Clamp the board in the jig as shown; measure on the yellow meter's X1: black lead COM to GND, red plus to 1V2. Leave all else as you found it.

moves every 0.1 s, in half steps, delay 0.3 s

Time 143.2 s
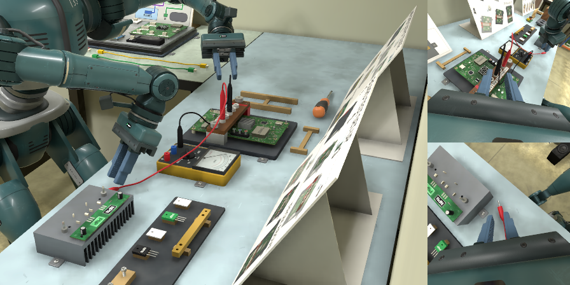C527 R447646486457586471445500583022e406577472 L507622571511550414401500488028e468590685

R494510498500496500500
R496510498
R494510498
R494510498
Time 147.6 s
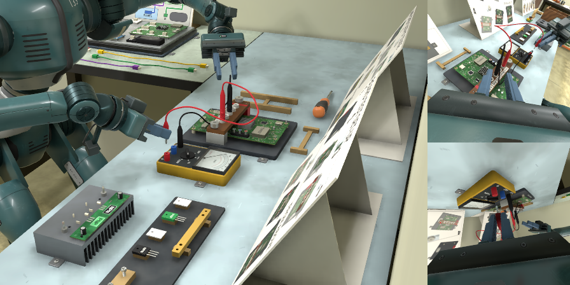C527 R473632509568551552439500579011e366601454 L507622571511550414401500488028e468590685

hold
hold
hold
R500502500
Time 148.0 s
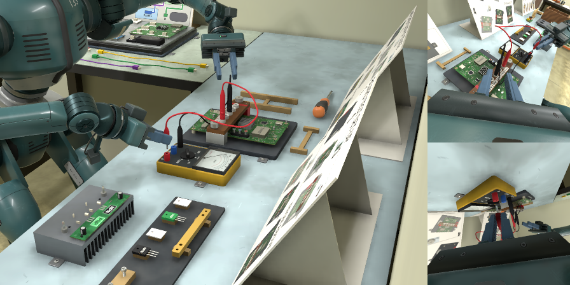C527 R473634509568551552439500579011e366602454 L507622571511550414401500488028e468590685

R498506500
R498510500
R498512500
R500512500
R500512500
R500510500
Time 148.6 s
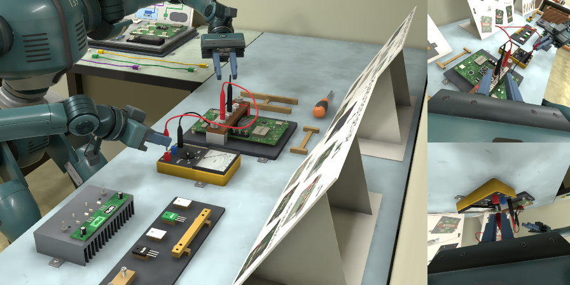C527 R473636509568551552439500579011e366603454 L507622571511550414401500488028e468590685

R500510500
R500512500
R500514500
R500516500
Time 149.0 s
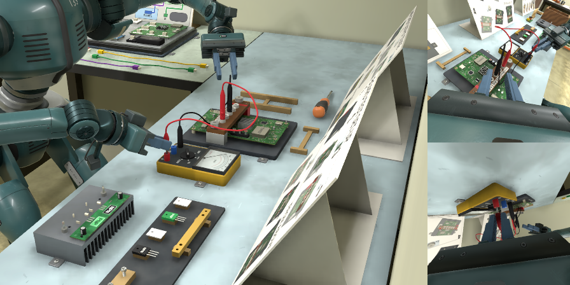C527 R473638509568551553439500579011e366604454 L507622571511550414401500488028e468590685

R500516500
R500518500
R500520500
R500524500
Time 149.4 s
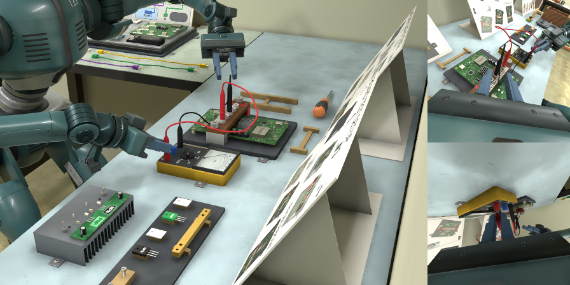C527 R473639509568551553439500579011e365605455 L507622571511550414401500488028e468590685

R500528500
R500526500
R500502500500500502500
hold
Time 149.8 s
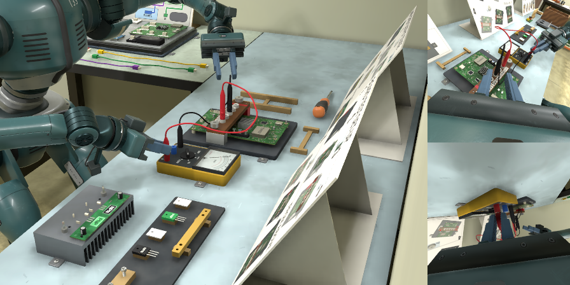C527 R473641509569550553439501579011e365606455 L507622571511550414401500488028e468590685

hold
hold
hold
hold
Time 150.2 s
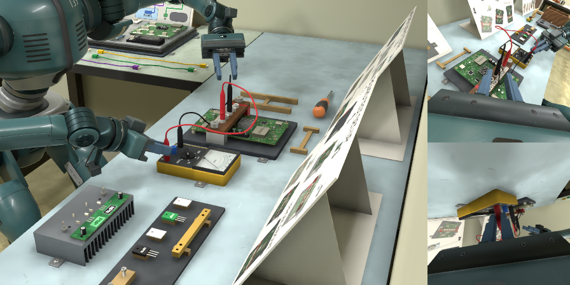C527 R473641509569550553439500579011e365606455 L507622571511550414401500488028e468590685

R500502500498500502517
hold
hold
hold
hold
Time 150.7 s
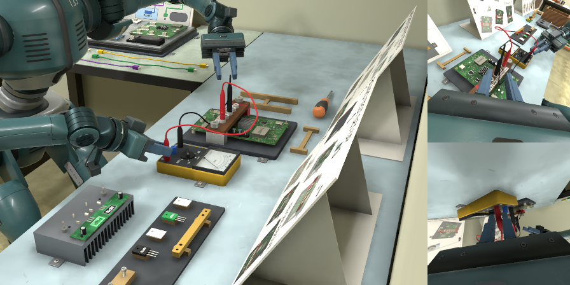C527 R473641509568551552439500579025e365606455 L507622571511550414401500488028e468590685

hold
R498498496 L500500502
R487490489 L498494508
R473478479 L497484516
R463462472 L495476524
R457452468 L495472532
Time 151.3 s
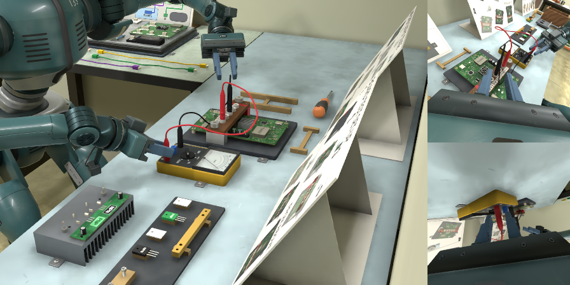C527 R472641509568551552439500579028e364605455 L507622572511550414401500488028e467590686

R456446466 L496468536
R456448466 L496466536
R450458462 L496466536
R444468458 L496466536
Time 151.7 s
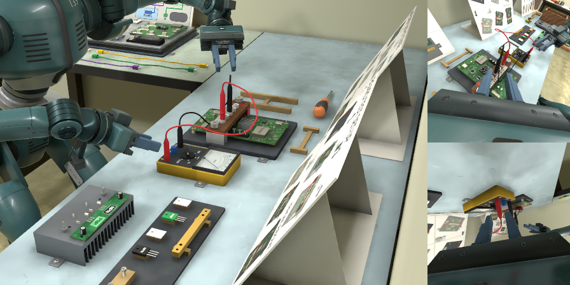C527 R464632502568551552439500579028e353601453 L506616578511550414401500487028e461591690

R444474456 L495468534
R448476458 L497474528
R461482468 L499482520
R473490479 L499490512
